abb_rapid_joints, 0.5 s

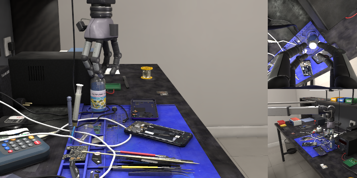R joints -53 247 238 0 -90 92, 632 768 903, 0 0 -100, 78 -63 0, 29, tips 18 -22 146, 18 23 147, -18 22 147, -18 -22 147. Torso joints 819. Camera -198 742 1087, 96 -7 -27, -7 -100 1
MoveAbsJ [-52.8,246.7,237.7,0.1,-90.0,91.7], vmax, fine, tool0;
g_MoveTo 28.8;
Set_thumb [18.1,-22.2,146.4];
Set_index [18.4,22.7,146.7];
Set_middle [-18.4,22.2,146.8];
Set_ring [-18.4,-21.8,146.6];
Set_torso [819.2];

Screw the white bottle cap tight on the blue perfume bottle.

MoveAbsJ [-52.4,247.2,238.4,0.1,-90.0,64.3], vmax, fine, tool0;
g_MoveTo 19.4;
Set_thumb [18.1,-18.2,146.4];
Set_index [18.4,17.7,146.7];
Set_middle [-18.4,16.2,146.8];
Set_ring [-18.4,-16.8,146.6];
